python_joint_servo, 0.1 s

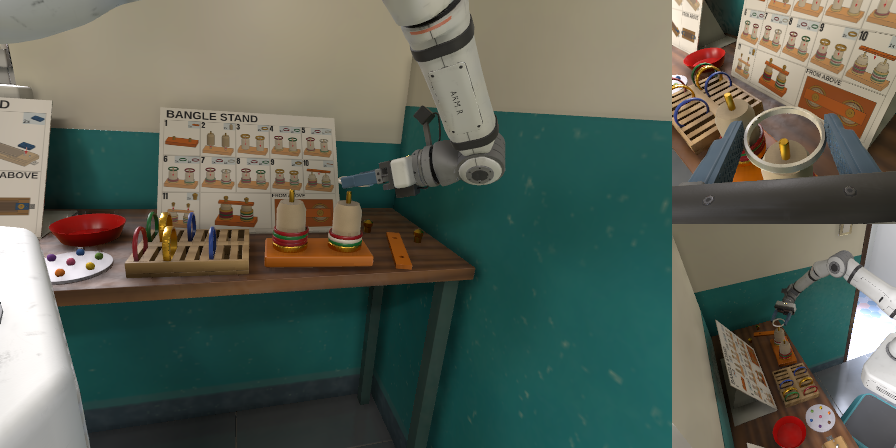R joints 1 62 73 64 90 42, 653 192 168, -31 90 -31, 95 32 0, 67. Torso joints 489. Base. Camera 164 -290 302, 64 70 -32, 75 -66 7
arm.servo_j([0.014, 1.088, 1.266, 1.110, 1.577, 0.737])
arm.gripper.move(0.067)
torso.move(0.489)
base.move(0.000, 0.000, 0.000)

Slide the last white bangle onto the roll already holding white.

arm.servo_j([0.008, 1.101, 1.270, 1.112, 1.565, 0.723])
arm.gripper.move(0.063)
